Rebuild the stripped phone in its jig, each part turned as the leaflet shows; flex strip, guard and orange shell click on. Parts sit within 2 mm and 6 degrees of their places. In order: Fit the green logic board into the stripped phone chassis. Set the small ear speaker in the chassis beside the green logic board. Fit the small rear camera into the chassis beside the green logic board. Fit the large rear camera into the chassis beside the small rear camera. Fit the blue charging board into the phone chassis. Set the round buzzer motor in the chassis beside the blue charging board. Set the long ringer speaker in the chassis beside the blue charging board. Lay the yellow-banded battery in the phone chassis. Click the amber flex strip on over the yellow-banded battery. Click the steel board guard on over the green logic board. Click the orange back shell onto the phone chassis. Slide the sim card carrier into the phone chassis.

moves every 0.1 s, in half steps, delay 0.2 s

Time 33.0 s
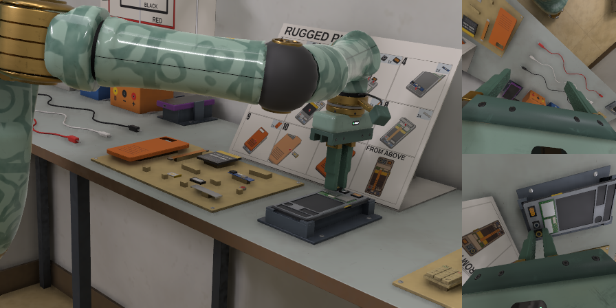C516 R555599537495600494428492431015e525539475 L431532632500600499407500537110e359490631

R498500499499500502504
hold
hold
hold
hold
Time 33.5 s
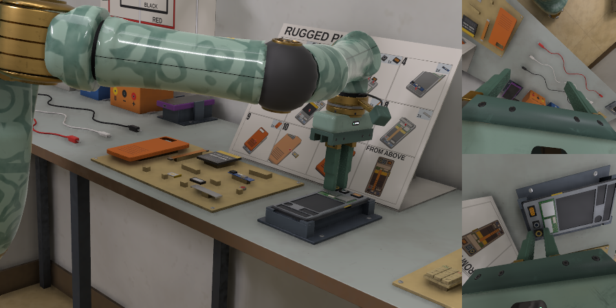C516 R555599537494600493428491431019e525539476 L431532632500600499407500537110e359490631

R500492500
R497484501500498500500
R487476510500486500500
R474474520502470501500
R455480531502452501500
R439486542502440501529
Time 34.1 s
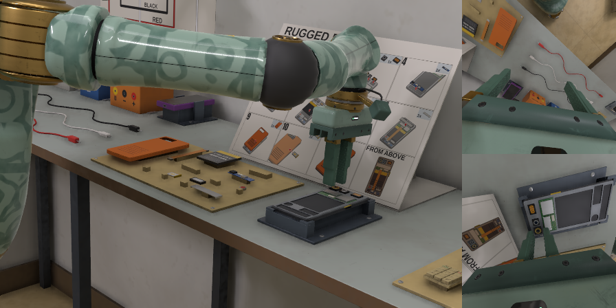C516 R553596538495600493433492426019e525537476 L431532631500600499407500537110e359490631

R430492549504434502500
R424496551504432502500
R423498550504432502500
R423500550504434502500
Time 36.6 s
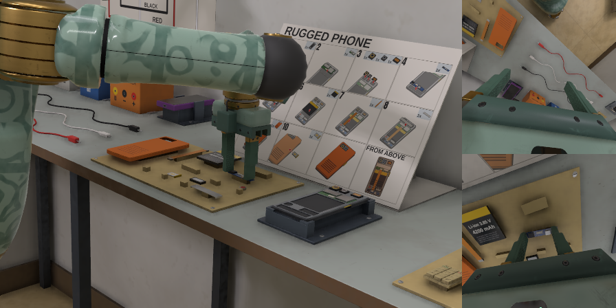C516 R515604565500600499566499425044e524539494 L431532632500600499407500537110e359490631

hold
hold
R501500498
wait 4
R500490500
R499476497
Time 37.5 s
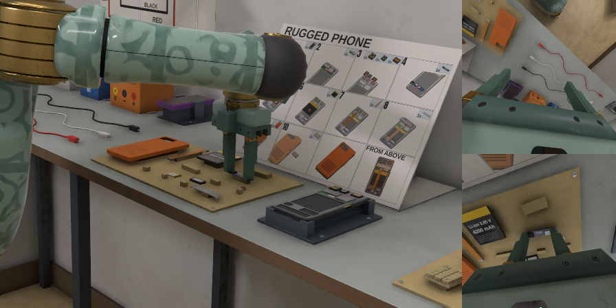C516 R515604564500600499566499425043e524539493 L431532632500600499407500537110e359490631

R504460486
R509450469
R521454435500498500500
R532468403
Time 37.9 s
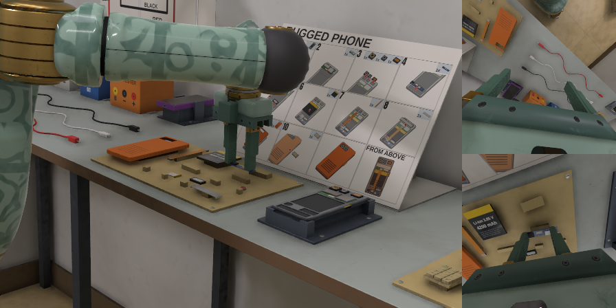C516 R516596562500600499566499425043e525535490 L431532632500600499407500537110e359490631

R540486384499498502500
R543496377499498502500
R543500373497496501500
R542502374
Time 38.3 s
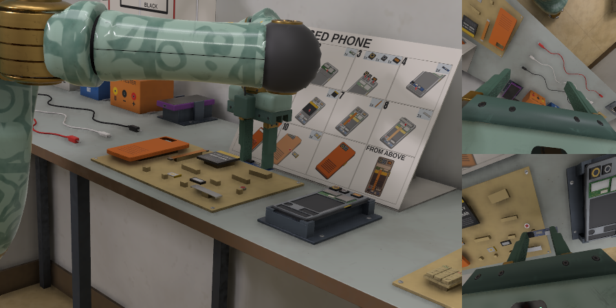C516 R524592539500600500567500426043e525532466 L431532632500600499407500537110e359490631

R536506387498498499500
R530514408500498500500
R521522439
R513524464498498499500
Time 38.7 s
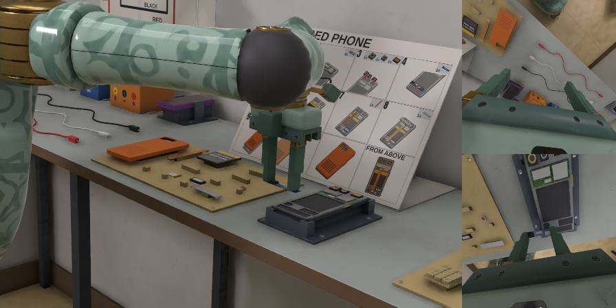C516 R532593515500600499569500427043e518532445 L431532631500600499407500537110e359490631

R505516483
hold
R500500500
hold
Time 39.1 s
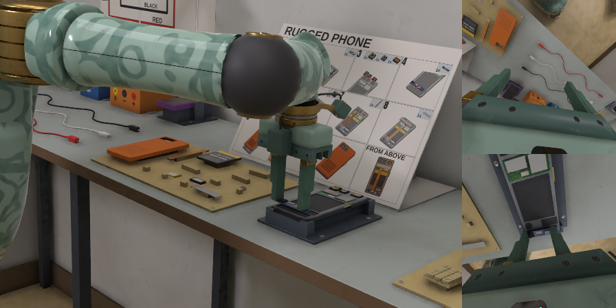C516 R534597510500600498569499428043e516533441 L431532632500600499407500537110e359490631

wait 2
R498504499
R498508499
R500510500
R501508498
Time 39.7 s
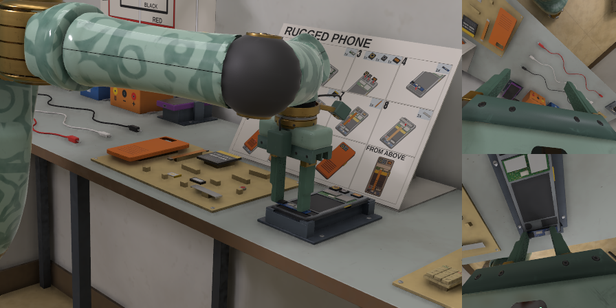C516 R534598510500600498569499428043e516533441 L431532632500600499407500537110e359490631

hold
hold
hold
hold
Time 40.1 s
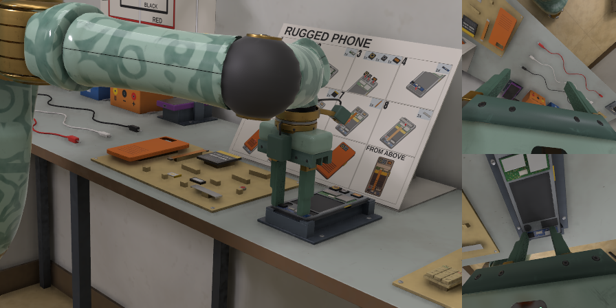C516 R534599510500600498569499428043e516533441 L431532632500600499407500537110e359490631

R498500499500500500510
R498500499500500500504
hold
R500500500
hold
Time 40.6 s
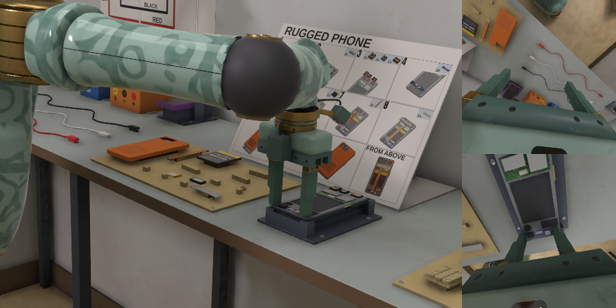C516 R534599510500600498569499428047e516533441 L431532632500600499407500537110e359490631

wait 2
R500492500
R497482501
R491474516500498500500
R485472535500494500500
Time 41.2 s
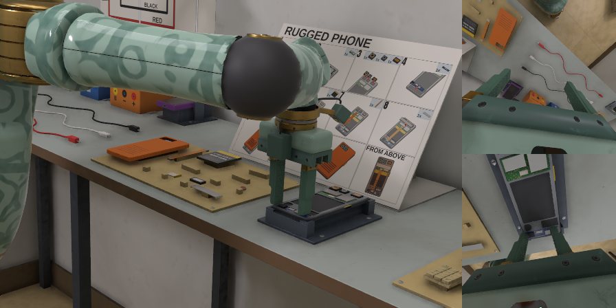C516 R534597510500600498569499428047e516533441 L431532632500600499407500537110e359490631

R475480559500490500500
R469488580500488500470
R463494593500486500500e531494582
R460498596500486500500
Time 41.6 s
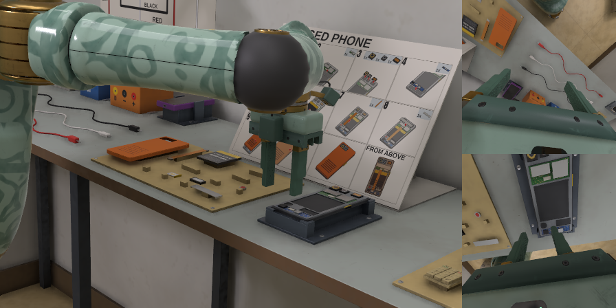C516 R529593522500600498574499433035e521532451 L431532631500600499407500537110e359490631

R458502600500486500500
R460510594502486501500
R467522579502486501500
R475534559502486501500
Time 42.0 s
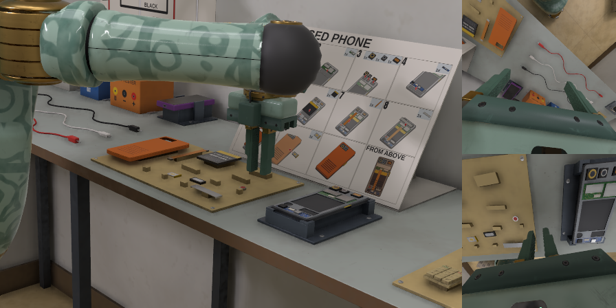C516 R522594541500600498580499440017e525532467 L431532632500600500407500537110e359490631

R485536535502488501500
R494532515503492499500
R498518504501496498500
hold
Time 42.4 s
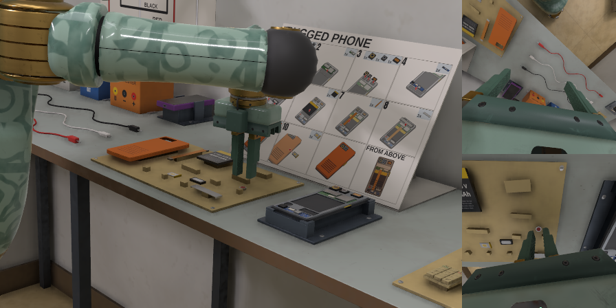C516 R517601552500600499585499448017e525536481 L431532632500600499407500537110e359490631

hold
hold
R501508498
R499518497502500501500
R498516499
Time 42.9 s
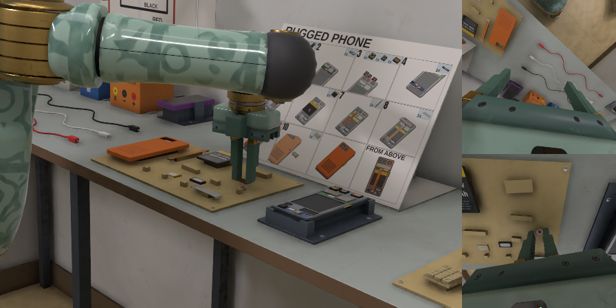C516 R517602552500600499586499448017e525537481 L431532632500600499407500537110e359490631

R500510500
R500504500
hold
hold
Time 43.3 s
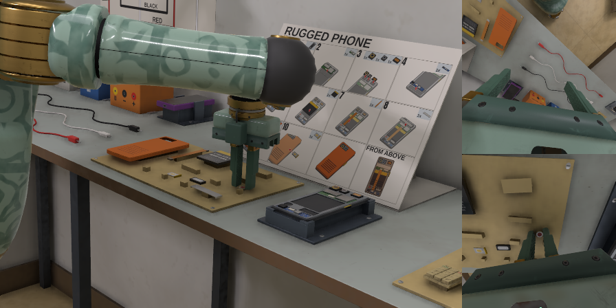C516 R517606552500600499586500448017e525538481 L431532632500600499407500537110e359490631

R498498499500500500493
hold
hold
R501500498500500500497
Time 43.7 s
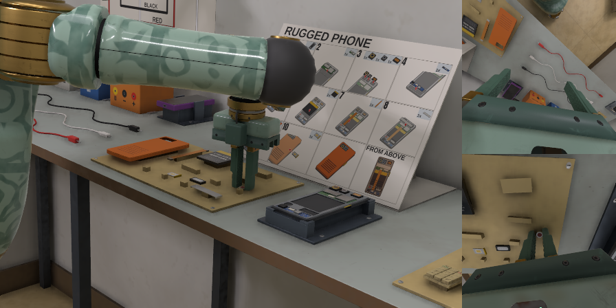C516 R517606552500600499586500448012e525538481 L431532632500600499407500537110e359490631

hold
hold
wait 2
R500488500
R501474498
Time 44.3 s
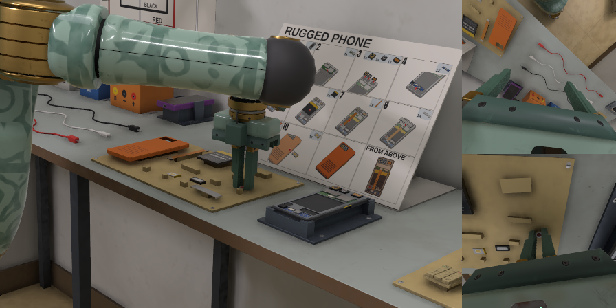C516 R517606552500600499586500448012e525538481 L431532632500600499407500537110e359490631

R501458492500504500500
R507448479500508500500
R524448449500512500500
R539460419500514500500
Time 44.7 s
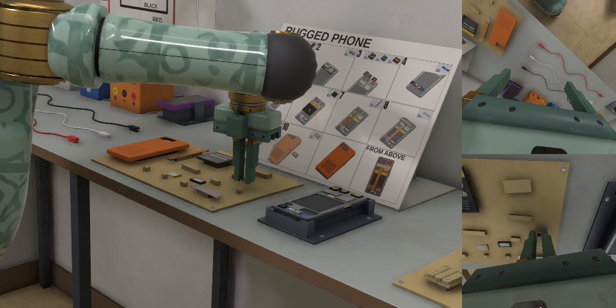C516 R517601551500600499585500447012e525536480 L431532632500600499407500537110e359490631

R550478397500516500500
R553492390500518500500
R548504401497518501500
R539514419497516501500
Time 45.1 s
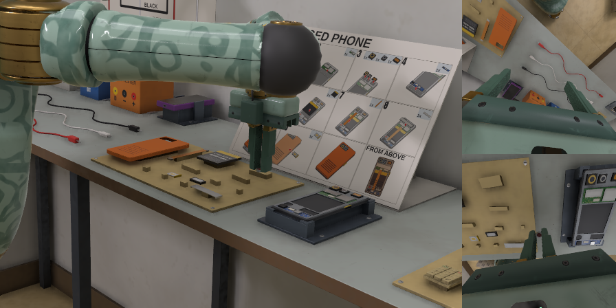C516 R527592533500600500578500438012e523532458 L431532631500600499407500537110e359490631

R525522445498514499500
R514522467500510500500
R506514485
R502504494498502499500
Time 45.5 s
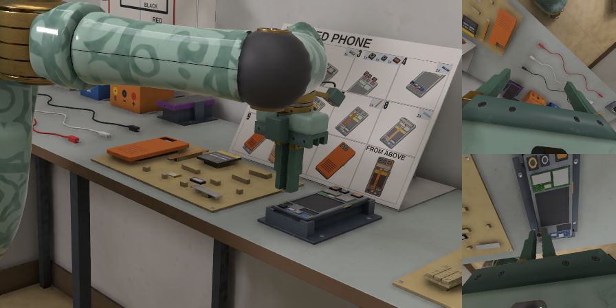C516 R534595518500600499571499429012e519533447 L431532631500600499407500537110e359490631

hold
hold
R500504500
R500508500
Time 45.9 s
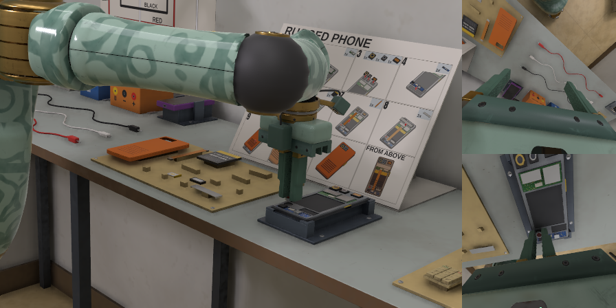C516 R535597517500600498570499428012e519533447 L431532632500600499407500537110e359490631

R498510499
R498510499
hold
R500502500
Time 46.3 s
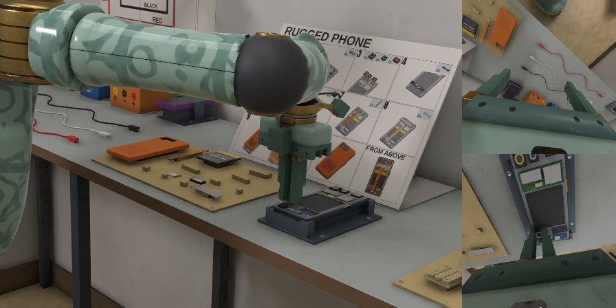C516 R535598517500600498570499428012e519534447 L431532632500600499407500537110e359490631

hold
hold
R498500499502500501504
hold
hold
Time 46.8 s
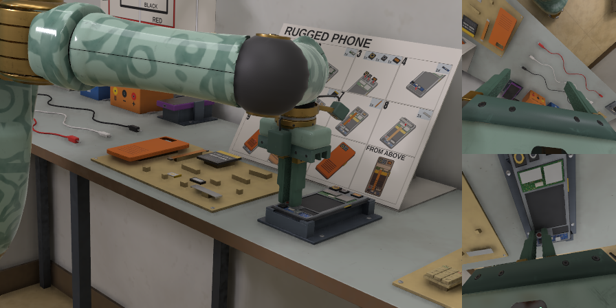C516 R535599517500600499570499428012e519534447 L431532632500600499407500537110e359490631

hold
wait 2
R500492500
R497482503
R482474516
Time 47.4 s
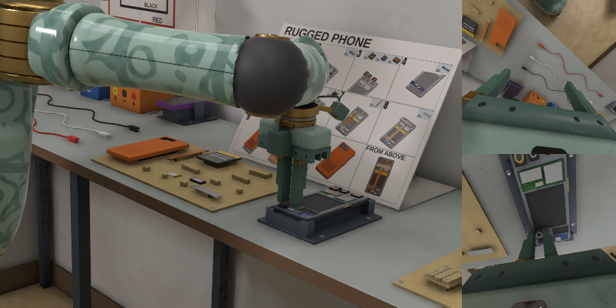C516 R535599517500600499570500428016e519534447 L431532632500600499407500537110e359490631

R466472535
R447478560
R429488581500498500518e525494575
R419496594
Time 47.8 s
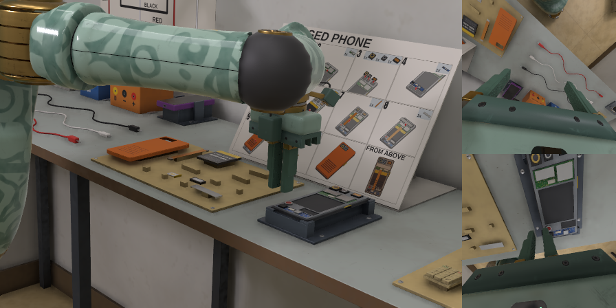C516 R528593524500600499570500428016e521533452 L431532631500600499407500537110e359490631

R413498598
R411500599
R414506596500498500500
R426520584
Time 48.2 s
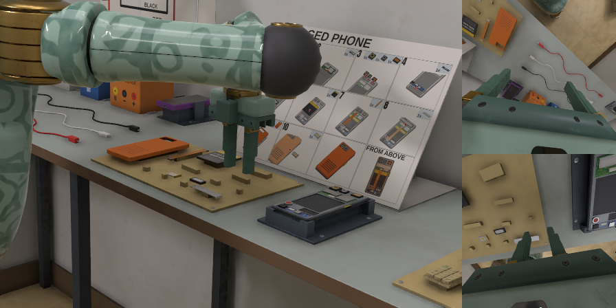C516 R510593545500600499570499429034e525533475 L431532632499600499407500537110e359490631

R442532567
R467538538
R484536517
R494522504
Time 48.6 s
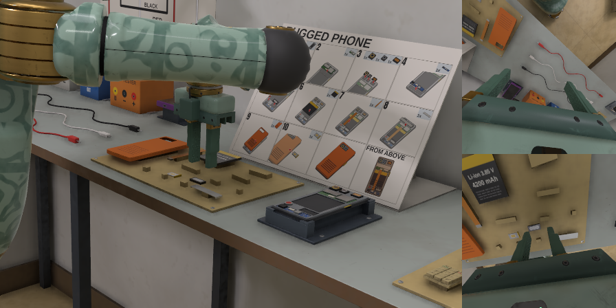C516 R497598559500600499571499429034e524536491 L431532632500600499407500537110e359490631

hold
hold
hold
R501510498
R501518498500498500500
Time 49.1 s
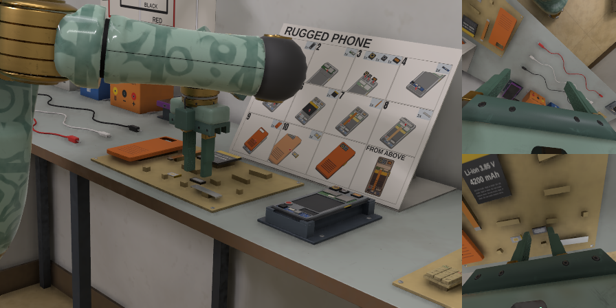C516 R496602560500600499571500429034e524540493 L431532632500600499407500537110e359490631

R501516498
R500510500500500500500
hold
R498502499
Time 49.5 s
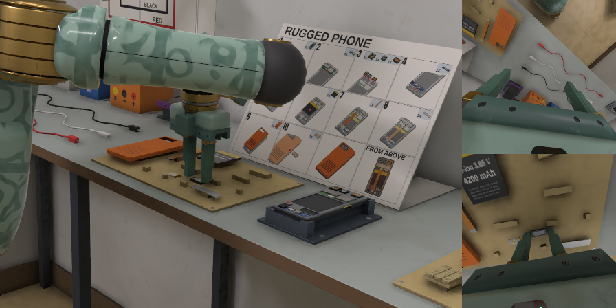C516 R496605560500600499571500430034e523541493 L431532632500600499407500537110e359490631

hold
hold
R498498499500500500493
hold
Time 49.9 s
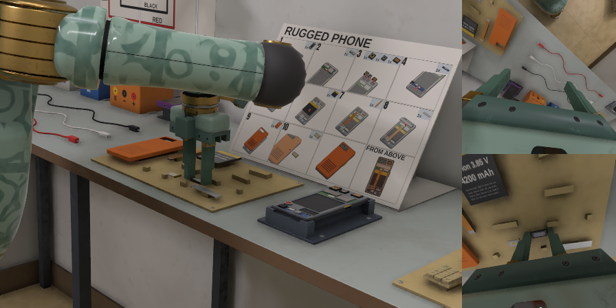C516 R496606560500600499571500430034e523542493 L431532632500600499407500537110e359490631

hold
hold
R500498500500500500496
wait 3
R501488498
R501476498
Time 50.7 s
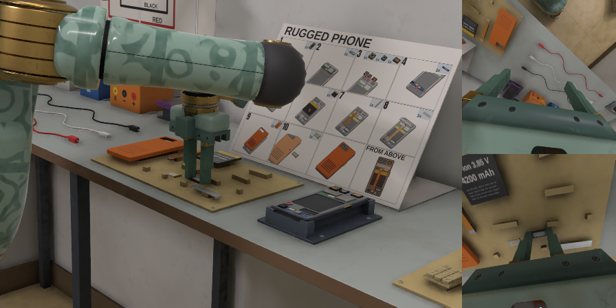C516 R496605560500600499571500430029e523542493 L431532632500600499407500537110e359490631

R506458492
R515448480
R536448455
R559458432
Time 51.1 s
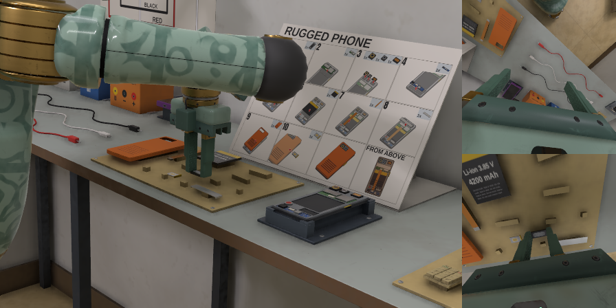C516 R497599559500600499571500430029e524537491 L431532632500600499407500537110e359490631

R575476414499502502500
R581492406
R585498401
R585498401
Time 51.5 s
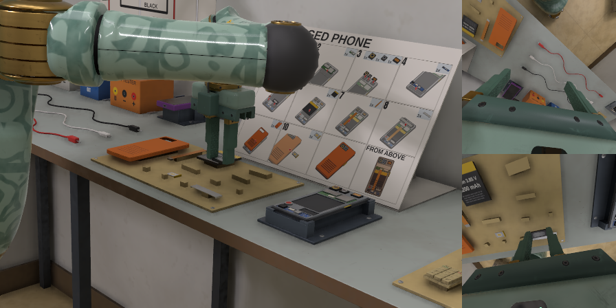C516 R511592544499600500571500429029e525533470 L431532632500600499407500537110e359490631

R585500401499502497500
R583502405
R575508414
R560514430
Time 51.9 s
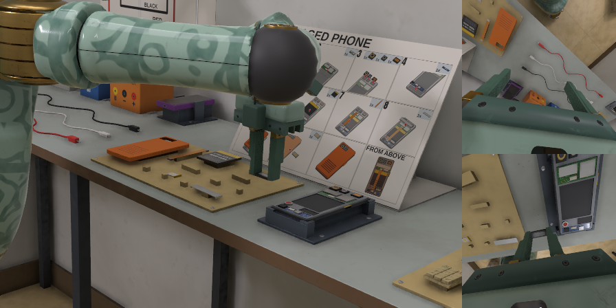C516 R529592523500600499570500429029e520532449 L431532632500600499407500537110e359490631

R539522454
R524524473
R512516488
hold
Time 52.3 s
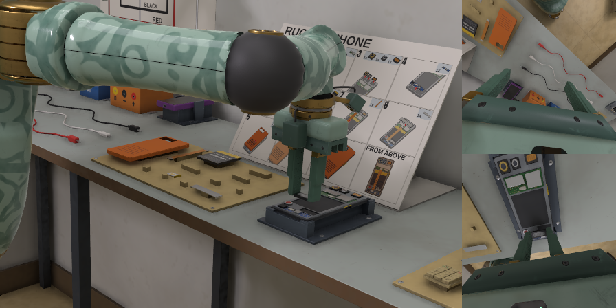C516 R541595510500600499570499429029e517533442 L431532631500600499407500537110e359490631

hold
R497498501500502500500
hold
hold
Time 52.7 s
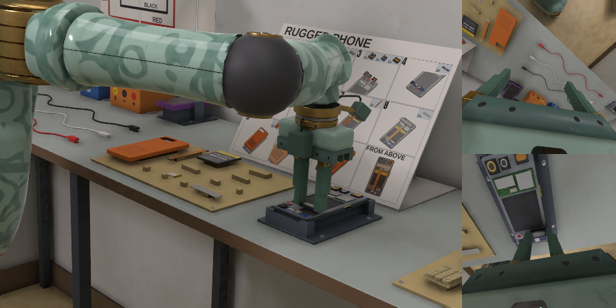C516 R542597509500600498570499428029e517533442 L431532632500600499407500537110e359490631

R500504500
R500508500
R498510499
R498508499
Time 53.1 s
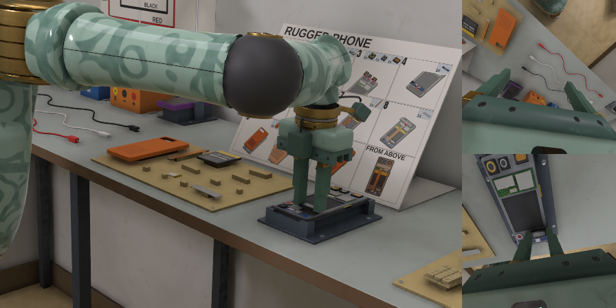C516 R542598509500600498569499428029e517533442 L431532632500600499407500537110e359490631

hold
R500502500
hold
hold
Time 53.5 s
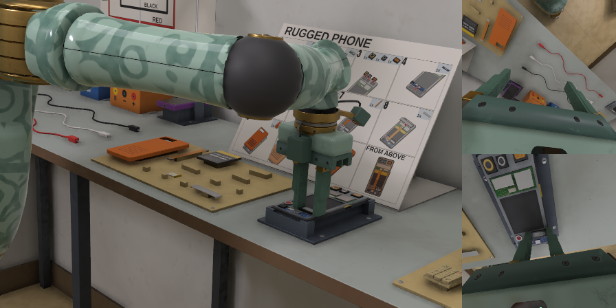C516 R541599509500600498569499428029e517533442 L431532631500600499407500537110e359490631

R501500498500500500510
R500500500500500500504
R498500499
hold
hold
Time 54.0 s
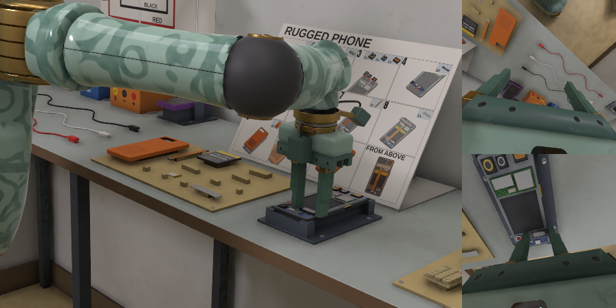C516 R542599509500600498569499428033e517533442 L431532632500600499407500537110e359490631

hold
R500492500
R498482504
R491472522
R479470545
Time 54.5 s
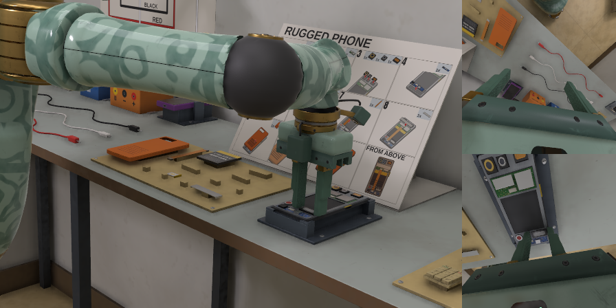C516 R541597509500600498569499428033e517533442 L431532632500600499407500537110e359490631

R466478575e525490554
R456490599500498500531
R450494614
R445498620
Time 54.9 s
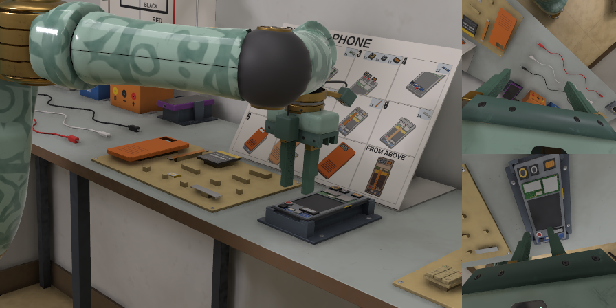C516 R535593524500600498570499428054e522532454 L431532631500600499407500537110e359490631

R444498622
R446498623
R446500623502498501500
R444500622
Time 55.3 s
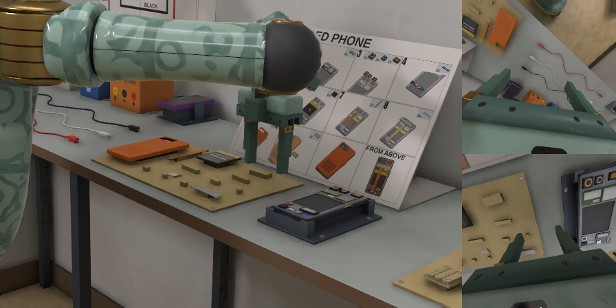C516 R523593550500600498570499428064e526532479 L431532632500600500407500537110e359490631

R444500622
R447502621
R453512606
R463522584503498499500
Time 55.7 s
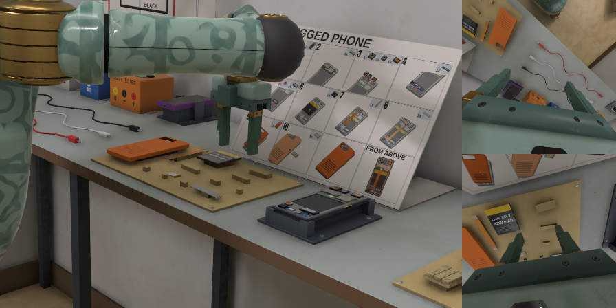C516 R511594576499600498571499429064e521534505 L431532632500600500407500537110e359490631

R478530552
R491532527
R498522510
hold
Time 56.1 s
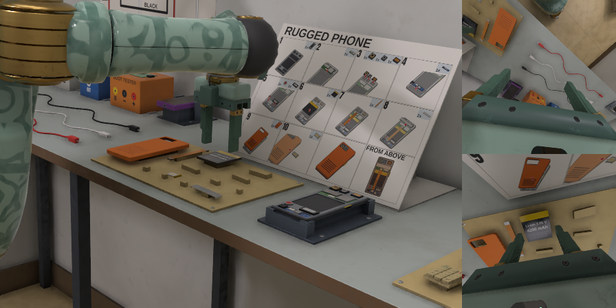C516 R505599589500600499571499430064e515537518 L431532632500600499407500537110e359490631

hold
hold
R501506498
R501514498
R501514498
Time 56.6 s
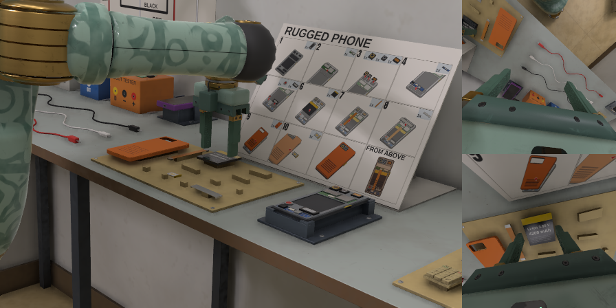C516 R505601589500600499571500430064e514538518 L431532632500600499407500537110e359490631

R500510500
hold
hold
hold
